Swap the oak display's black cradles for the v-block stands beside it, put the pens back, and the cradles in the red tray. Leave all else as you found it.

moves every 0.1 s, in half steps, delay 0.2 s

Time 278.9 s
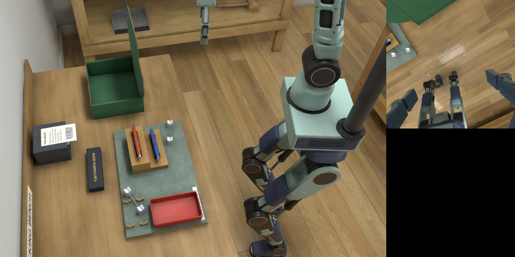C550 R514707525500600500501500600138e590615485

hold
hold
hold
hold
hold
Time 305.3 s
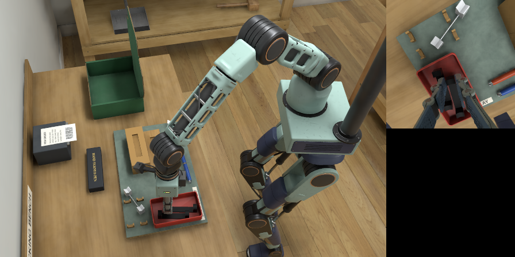C550 R491771393500600500499500600023e546646435

R500480500
R496462502500504500500
R474456512500520500500
R448466522500540500500
R422482534500562500500
R403496541500576500500
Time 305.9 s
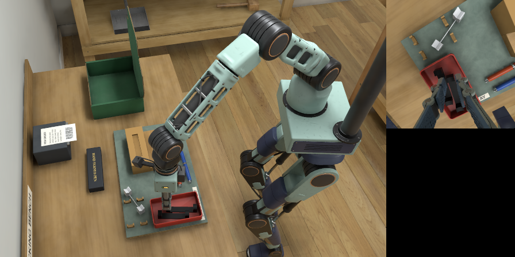C550 R489764394500600500505500600023e547644437

R398500542500580500500
R403502541499578502500
R426510531499560502500
R452518520499538502500
R478514510501518503500
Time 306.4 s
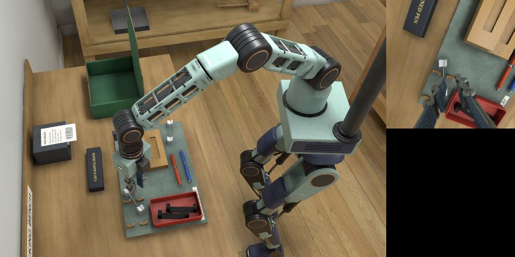C550 R464762404500600500567500574023e537655437

R493504503501506503500
hold
hold
R500512500
R500524500
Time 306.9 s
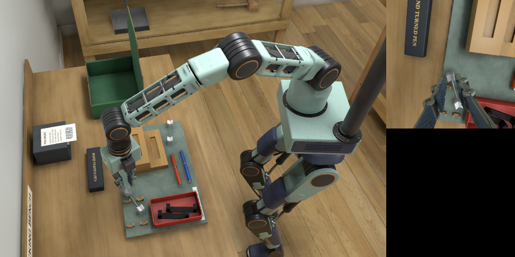C550 R458765407500600500580500561023e533661437

R501530498
R501528498
R500522500
R500514500
hold
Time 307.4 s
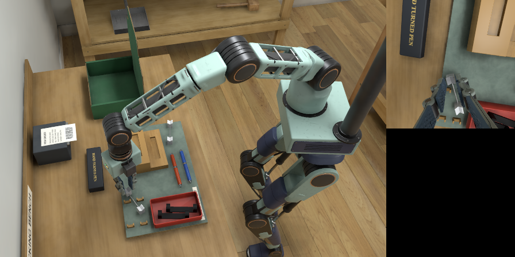C550 R458770407500600500579500561023e532663436

hold
R500500500
hold
R500500500500500500487
hold
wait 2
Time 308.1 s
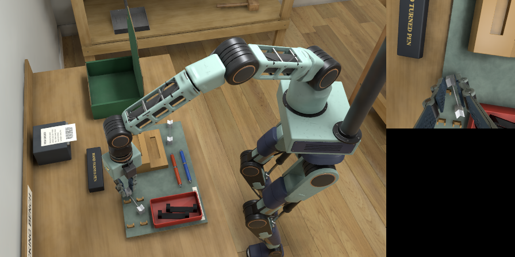C550 R458772407499600500579500561022e532664436

hold
hold
R501498503
R501482506500502500500
R500462514500504500500
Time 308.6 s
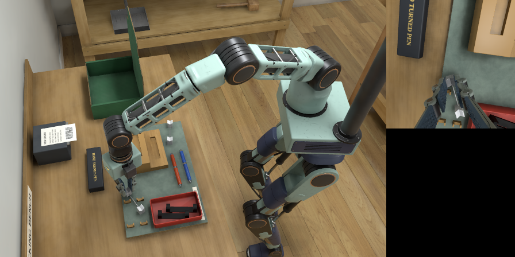C550 R458772407499600500579500561018e532664436

R501434540500510500500
R502416568499516497500
R504418592499520497500
R503438604501524498500
R503464608500526500500
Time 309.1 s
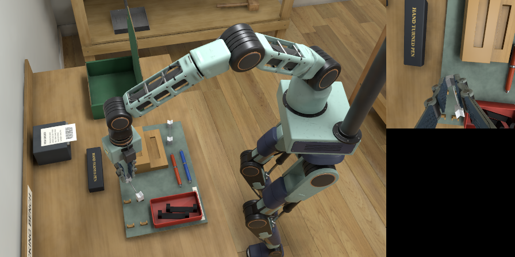C550 R458759416499600500584501555018e535654441

R503488608500526500500
R503514604501524498500
R503532596501522498500
R502536577503518499500
R501530548502510501500
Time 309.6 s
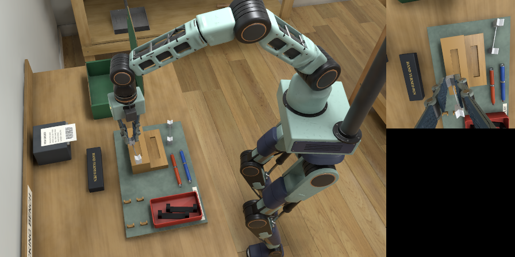C550 R459751444500600499594500534018e539644453

R502518520502504501500
R501506506500502500500
hold
hold
R499504497
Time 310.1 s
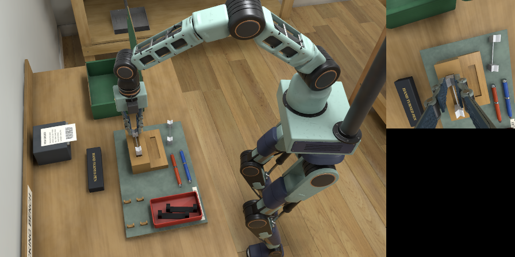C550 R460758456500600500597500525018e537645456

R499508497
R500510500
R500510500
R500508500
R500508500
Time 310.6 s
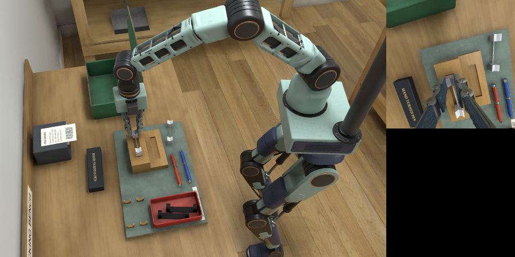C550 R459759456500600500597500525018e536645456

hold
hold
hold
R500500500500500500510
R500500500500500500505
hold
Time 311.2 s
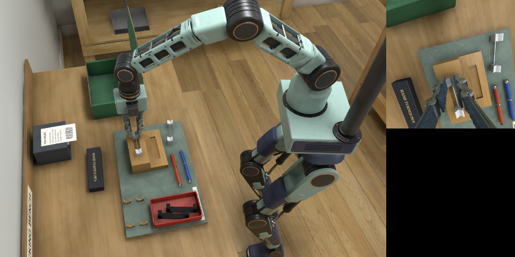C550 R460760456500600500597500525018e536646456

hold
hold
hold
R500480500
R505458503500502500500
R523448519500506500500
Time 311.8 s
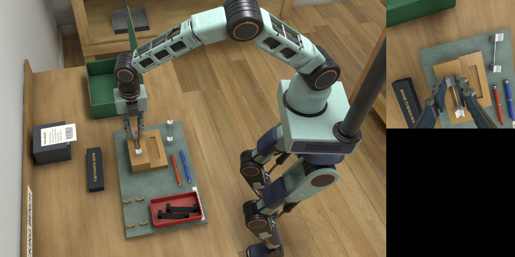C550 R460760456500600500597500525023e536646456

R547458539500510500500
R568474557500514500500
R584492569500518500500
R587506571501520498500
R584518569499518497500
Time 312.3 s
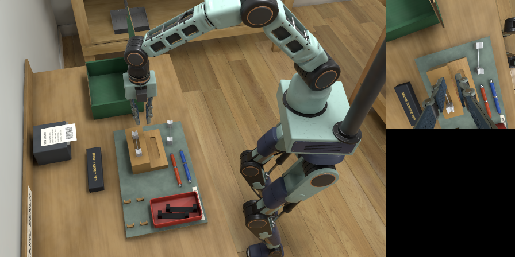C550 R469750464499600500598501518023e545635460

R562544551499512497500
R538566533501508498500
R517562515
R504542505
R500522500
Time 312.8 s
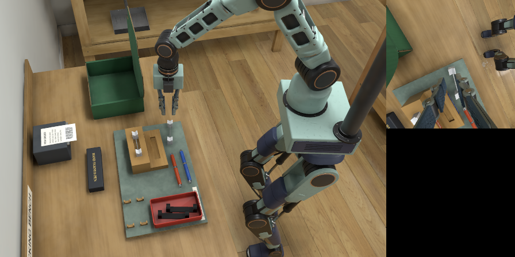C550 R488759479500600500600500504023e552629465

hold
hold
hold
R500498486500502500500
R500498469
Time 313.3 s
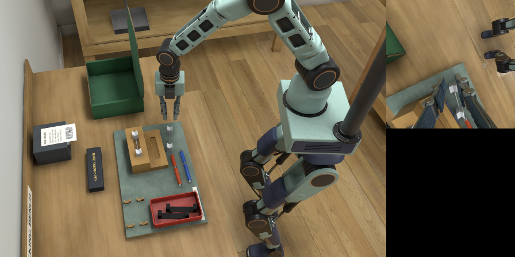C550 R488765480500600500600500504023e548632465

R500498462
R500500467
R500500481
hold
hold
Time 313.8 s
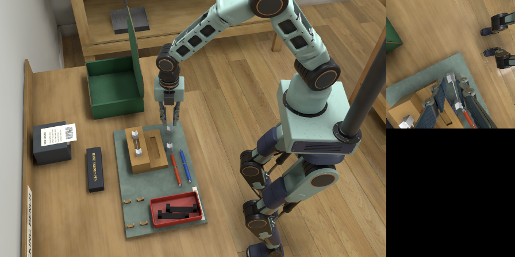C550 R488764472500600500600500503023e549632462

hold
R500512500
R500524500
R499530502
R499528502
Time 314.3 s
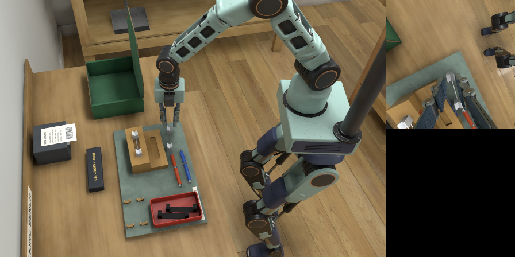C550 R488766472500600500600500503023e549632462

R500520500
R500512500
R500506500
hold
hold
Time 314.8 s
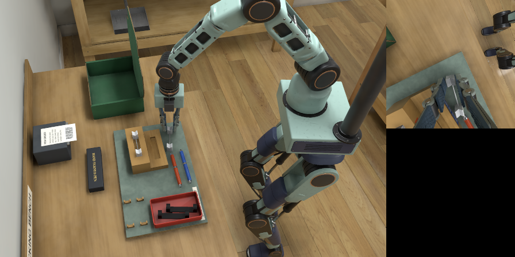C550 R488772472500600500600500503023e545635461

R500500500500500500486
hold
hold
hold
hold
hold
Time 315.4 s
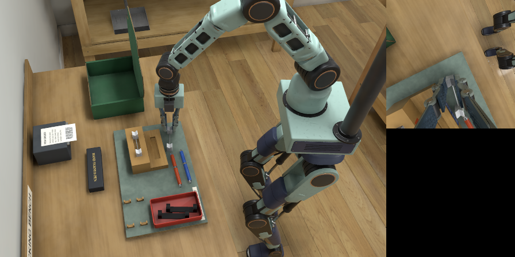C550 R488772472500600500600500503018e545635461

R500496500
R500482500
R498466499
R489460491500496500500
R474462477500488500500
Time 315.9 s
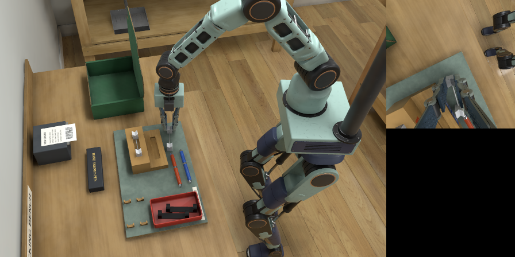C550 R488770472500600500600500503018e546634461

R452478460500478500500
R438496449500472500500
R446512454500476500500
R464518468499484502500
R482512487499492502500
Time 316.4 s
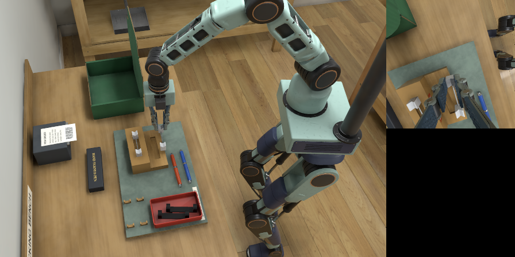C550 R479763464500600500598500518018e545636459

R495504497
hold
hold
R500504500
R500508500
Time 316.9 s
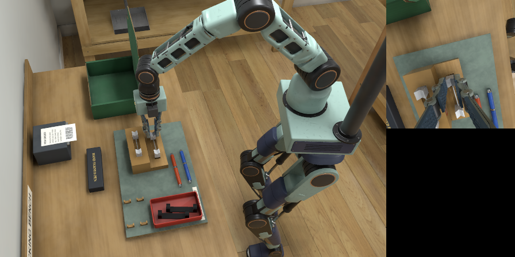C550 R474765460500600500597500525018e542639458

R500510500
R500508500
R500508500
R500508500
R500506500
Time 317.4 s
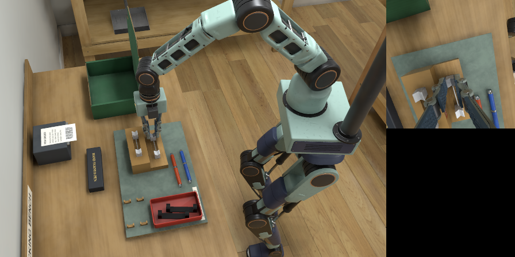C550 R474767460500600500597500525018e541640458

hold
hold
R500500500500500500510
R500500500500500500505
hold
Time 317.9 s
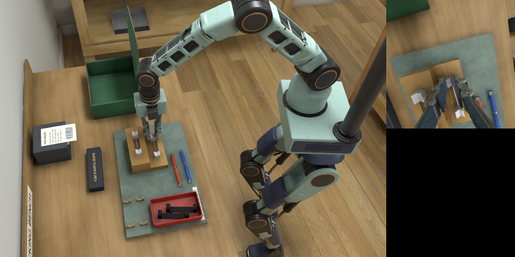C550 R474768460500600500597500525018e540641457

hold
hold
hold
R501480498
R506460494
R524460480
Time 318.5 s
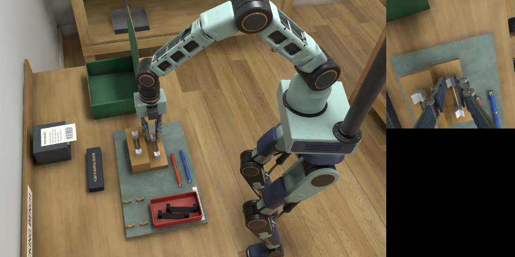C550 R474768460500600500597500525023e540640457

R548474461
R569486439
R583496427
R586512424500498500500
R583524427
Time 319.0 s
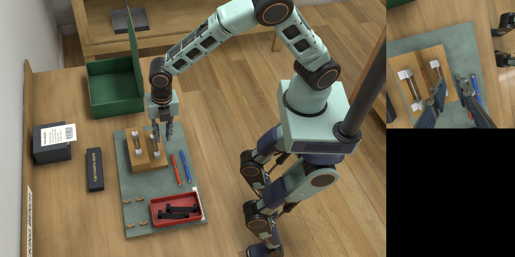C550 R486760450500600500597500525023e550633455

R567532443
R541532464
R521522482
hold
R500500500
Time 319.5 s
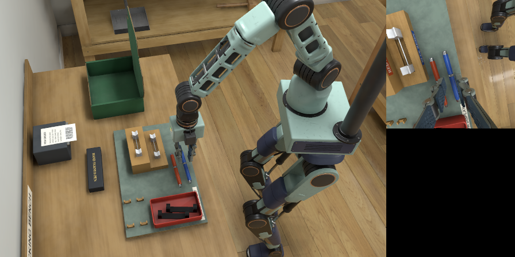C550 R503767435499600500597500526023e559630448

hold
R500502500
R500512500
R497522501
R497528501
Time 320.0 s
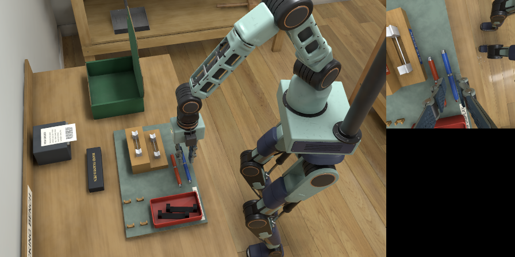C550 R503768434500600500597500526023e559630447

R500530500
R500522500
R500514500
hold
hold
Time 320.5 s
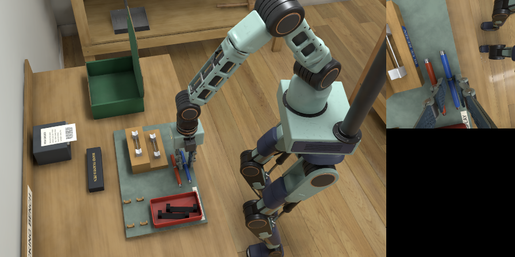C550 R503775435500600500597500526023e554633446

hold
R500500500500500500486
hold
hold
hold
hold
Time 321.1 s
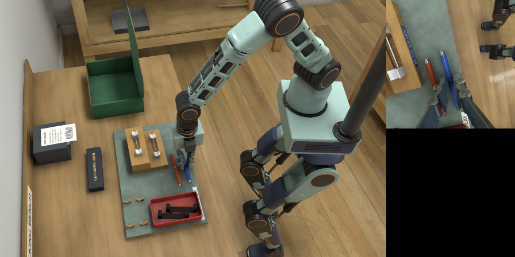C550 R503775435500600500597500526013e554634445

R500500500500500500496
R496488502
R491466506
R471444517
R440428536
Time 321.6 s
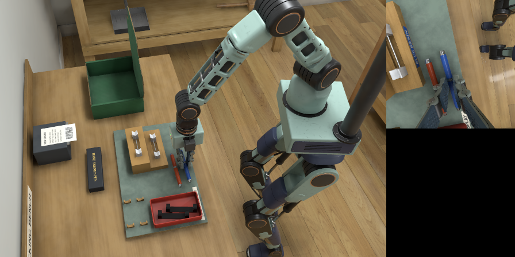C550 R503773435500600500597500526012e554633446

R414438550501502498500
R405470558
R412498554
R435516540
R463516522
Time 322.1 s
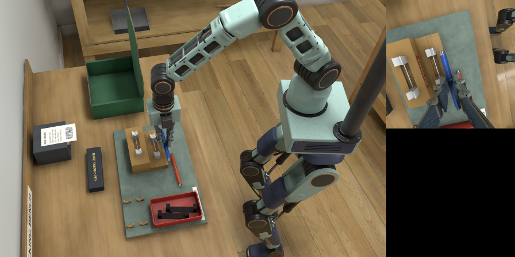C550 R483760446501600500597499525012e552633452

R487508506
hold
hold
hold
R500510500
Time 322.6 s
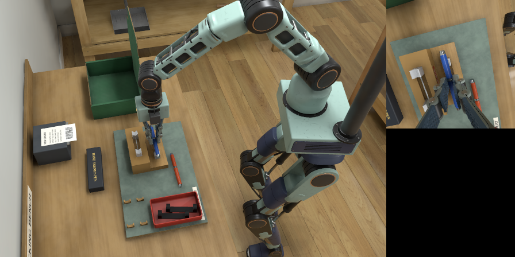C550 R476762450500600500597500525012e545637453

R500520500
R500522500
R500514500
R500506500
hold
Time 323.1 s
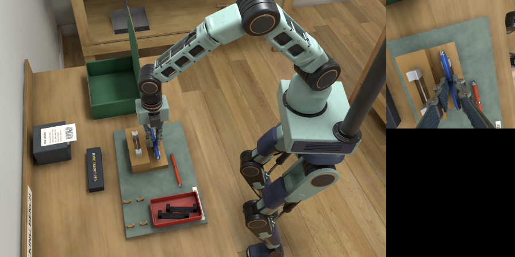C550 R476766450500600500597500525012e544639453

hold
R500500500500500500511
hold
hold
hold
hold
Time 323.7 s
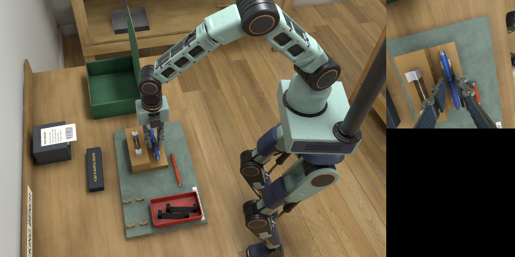C550 R476767450500600500597500525023e543639453

hold
R500482500
R504464498
R519462481
R535470463
R554484444500500500500
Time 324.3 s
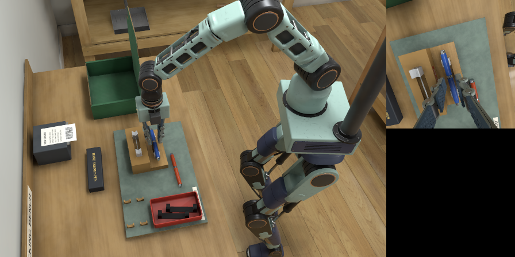C550 R477761450500600500597500525023e545637453

R565498430
R564522432
R555540442500498500500
R533542466
R514534485
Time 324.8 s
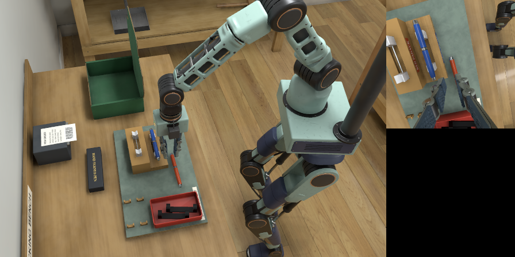C550 R492762434499600500597500525023e555632448

R502518497
R500506500
R500500500
hold
R500502500
R500512500
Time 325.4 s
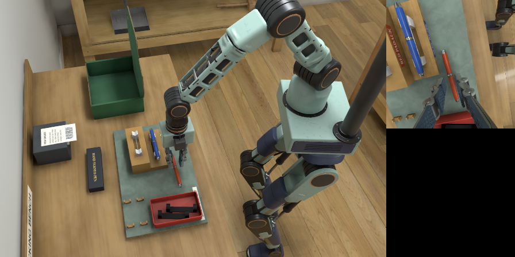C550 R495768430499600500597500526023e555634445

R500522500
R498530499500502500500
R498530499
R500522500
R499512502
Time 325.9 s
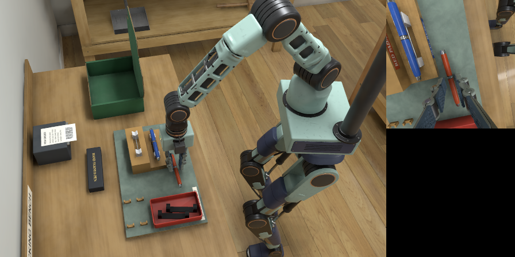C550 R495773430500600500597500525023e552636444

R500504500
R500502500
hold
hold
R500500500500500500486
hold
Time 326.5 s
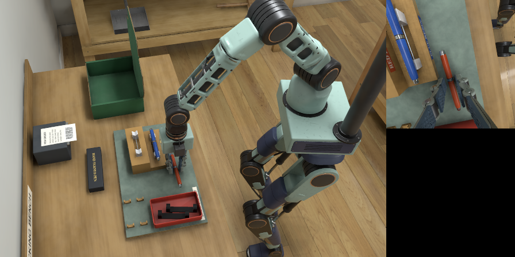C550 R495775430499600500597500525023e550638443

hold
hold
hold
R500498500500500500496
R500496500
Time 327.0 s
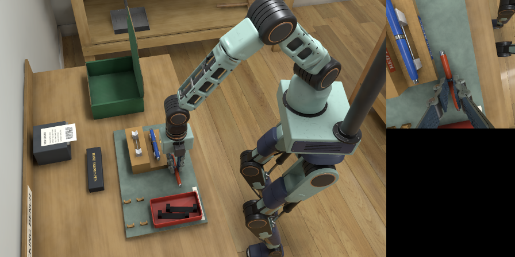C550 R495775430499600500597500525012e550638443

R500478500
R497454501
R479424511
R456408522
R426416536
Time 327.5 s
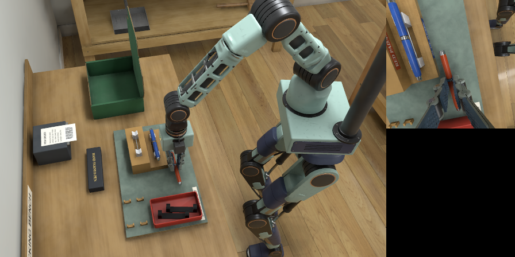C550 R495770430499600500597501525012e553635444

R405442547
R392472552501500498500
R397496551
R422512538
R446518525
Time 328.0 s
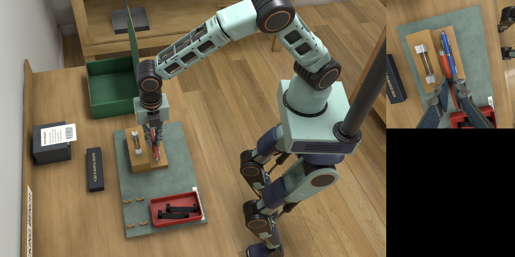C550 R474752441501600500597499525012e548636450

R474514512
hold
hold
hold
R500510500
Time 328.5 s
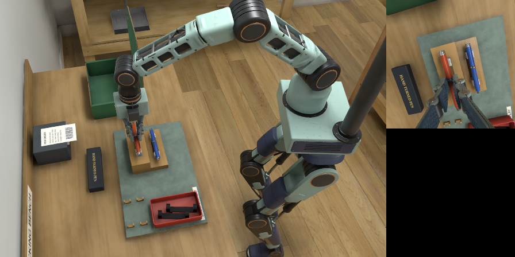C550 R462755447500600500597500525012e539644452

R500518500
R500518500
R500514500
hold
hold
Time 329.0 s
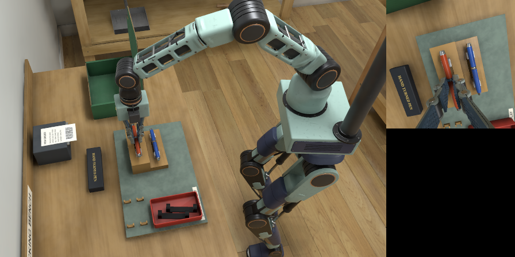C550 R462758447500600500597500525012e538644452

hold
R500500500500500500511
hold
hold
hold
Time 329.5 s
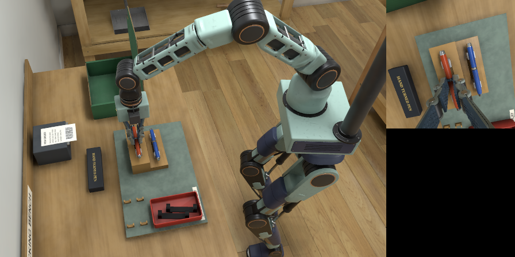C550 R462759447500600500597500525015e538645452

hold
hold
R500484500500500500540
R504466500500500500540
R523440505500500500540
R544420509500500500540
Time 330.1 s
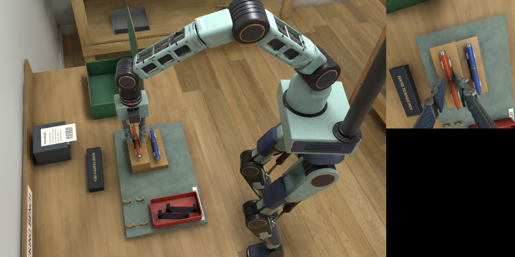C550 R462756447500600500597500525030e538644452

R563410513500500500540
R569416515500500500540
R556434512501502498540
R537458509499500497540
R517480503499500497533
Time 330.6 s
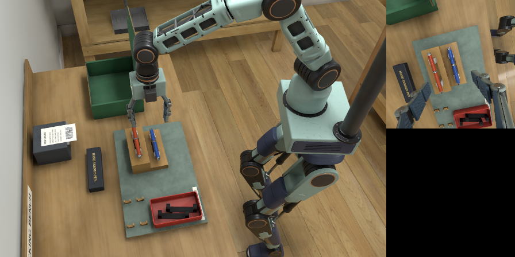C550 R476735449499600500597501525098e554630456

hold
hold
hold
hold
hold
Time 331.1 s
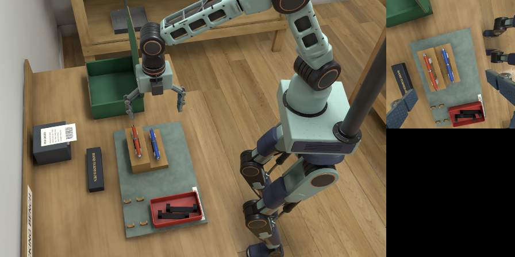C550 R479731450500600500597500525138e560626458

hold
hold
hold
hold
hold
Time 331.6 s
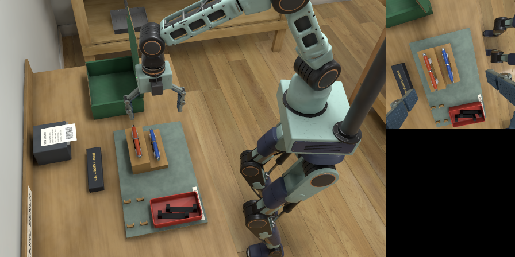C550 R479731450500600500597500525138e559626458

hold
hold
hold
hold
hold
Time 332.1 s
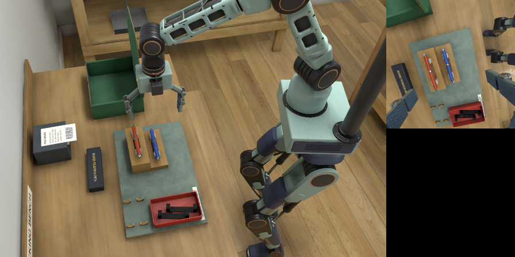C550 R479731450500600500597500525138e559626458

done
